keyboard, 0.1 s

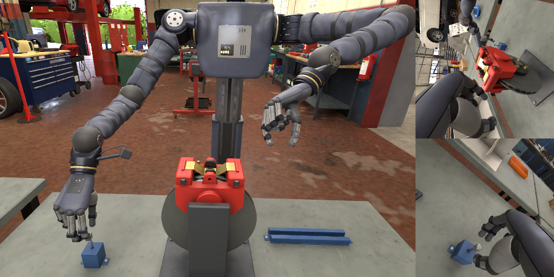R -289 453 465, 0 100 0, -2 0 -100, 30, tips 15 24 125, 24 70 125, 6 69 125, -9 40 66, -21 39 60. L 177 230 521, -1 82 -57, 100 0 -2, 20, tips 15 -22 124, 15 -71 126, 6 -43 74, -10 -40 66, -21 -39 60. Base. Camera 568, 1 40 92, 100 -2 0

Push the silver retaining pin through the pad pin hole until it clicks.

R> f4 x11
